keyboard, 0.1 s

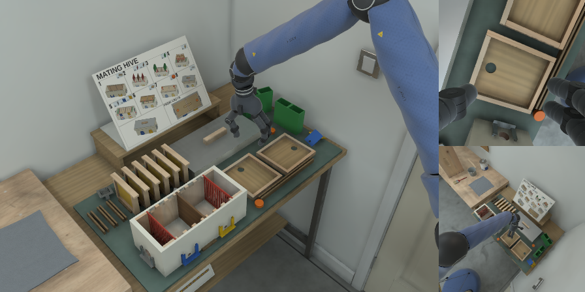R 99 993 1170, 13 99 -5, 87 -14 -47, 79, tips 0 -52 176, 15 50 178, -15 50 178. Base. Camera 1189, -1 66 75, 100 1 0

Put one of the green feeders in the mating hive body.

> d4 f1 w7 q4
